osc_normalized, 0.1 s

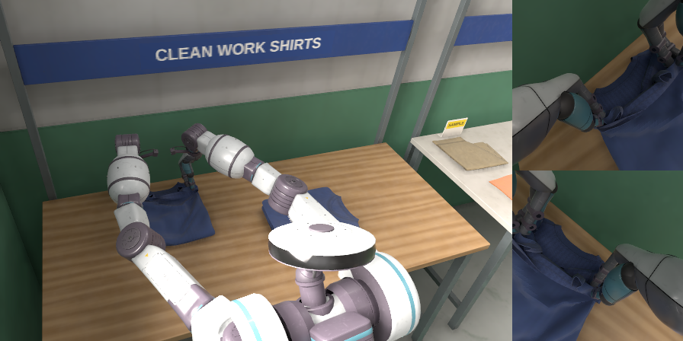R 972 55 60, -44 -2 -90, 90 3 -44, 0, tips 21 44 154, 31 64 155, 6 65 155. L 993 267 64, -42 10 -90, -88 20 43, 0, tips 21 -49 154, 32 -61 155, 7 -63 153. Base. Camera -361 484 1262, 69 -38 -62, -43 -90 8

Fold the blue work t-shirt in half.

[0.000, 0.000, 0.000, 0.000, 0.000, 0.000, 1.00, 0.000, 0.000, 0.000, 0.000, 0.000, 0.000, 0.000, 0.000, 0.000, 0.000, 0.000, 0.000, 0.000, 0.000, 0.000, 1.00, 0.000, 0.000, 0.000, 0.000, 0.000, 0.000, 0.000, 0.000, 0.000, 0.000, 0.000, 0.000]
